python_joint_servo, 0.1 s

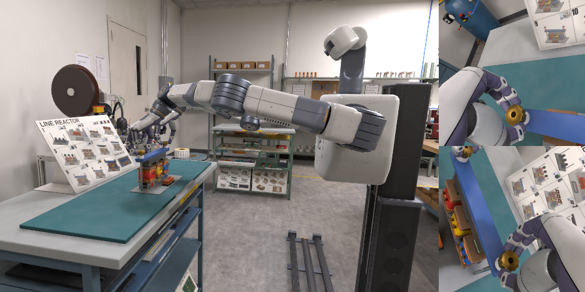R joints 84 18 -57 51 74 -75 -14, 746 -122 1028, -2 -1 -100, 76 65 -2, 22, tips 15 30 123, 23 67 125, 6 67 125, -10 41 64, -21 39 58. L joints 104 5 -107 48 74 -81 80, 749 90 1028, 0 1 -100, -81 -59 0, 22, tips 15 -30 124, 24 -67 125, 6 -66 124, -10 -40 64, -21 -39 58. Torso joints 649. Base. Camera 277 977 1223, 20 -96 -18, -98 -21 2
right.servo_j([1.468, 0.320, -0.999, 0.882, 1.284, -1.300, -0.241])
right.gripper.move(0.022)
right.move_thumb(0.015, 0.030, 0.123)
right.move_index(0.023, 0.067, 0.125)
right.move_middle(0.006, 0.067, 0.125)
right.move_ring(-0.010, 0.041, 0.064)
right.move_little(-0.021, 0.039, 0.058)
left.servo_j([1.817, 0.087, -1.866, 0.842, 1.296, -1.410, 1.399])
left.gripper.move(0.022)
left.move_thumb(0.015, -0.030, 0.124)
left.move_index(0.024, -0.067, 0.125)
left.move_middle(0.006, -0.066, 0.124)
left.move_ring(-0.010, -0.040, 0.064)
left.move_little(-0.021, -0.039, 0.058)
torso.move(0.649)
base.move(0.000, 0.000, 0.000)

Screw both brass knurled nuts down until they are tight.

right.servo_j([1.470, 0.351, -1.095, 1.064, 1.015, -1.316, 0.401])
right.gripper.move(0.007)
right.move_thumb(0.019, 0.061, 0.110)
right.move_index(0.021, 0.048, 0.119)
right.move_middle(0.005, 0.049, 0.117)
right.move_ring(-0.010, 0.041, 0.061)
right.move_little(-0.020, 0.039, 0.056)
left.servo_j([1.812, 0.249, -1.802, 1.017, 1.329, -1.171, 0.998])
left.gripper.move(0.005)
left.move_thumb(0.019, -0.062, 0.109)
left.move_index(0.021, -0.048, 0.119)
left.move_middle(0.005, -0.050, 0.118)
left.move_ring(-0.010, -0.040, 0.061)
left.move_little(-0.020, -0.039, 0.056)
